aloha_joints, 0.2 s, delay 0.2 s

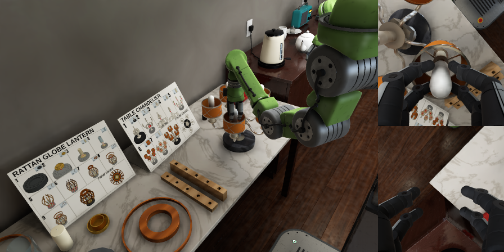R joints 55 -8 88 35 115 153 15, 336 -560 346, -1 1 -100, 70 71 0, 60, tips 19 -38 147, 18 38 147, -18 38 146, -18 -38 147. L joints -28 8 40 68 115 154 95, 491 -28 263, 1 -2 -100, -67 75 -2, 19, tips 19 18 147, 18 -17 147, -18 -17 146, -18 17 147. Torso joints 839. Base. Camera -28 808 923, 56 -59 -58, -76 -65 -8
[-0.496, 0.137, 0.699, 1.192, 2.012, 2.689, 1.661, 0.15, 0.019, 0.018, 0.147, 0.018, -0.017, 0.147, -0.018, -0.017, 0.146, -0.018, 0.017, 0.147, 0.958, -0.132, 1.527, 0.604, 2.010, 2.678, 0.260, 0.47, 0.019, -0.038, 0.147, 0.018, 0.038, 0.147, -0.018, 0.038, 0.146, -0.018, -0.038, 0.147, 0.839, 0.000, 0.000, 0.000]

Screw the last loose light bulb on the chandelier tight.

[-0.497, 0.193, 0.570, 1.295, 1.934, 2.779, 2.356, 0.05, 0.019, 0.011, 0.147, 0.018, -0.010, 0.147, -0.018, -0.011, 0.147, -0.018, 0.011, 0.147, 0.958, -0.131, 1.528, 0.603, 2.010, 2.679, 0.259, 0.48, 0.019, -0.038, 0.147, 0.018, 0.038, 0.146, -0.018, 0.038, 0.146, -0.018, -0.038, 0.147, 0.839, 0.000, 0.000, 0.000]
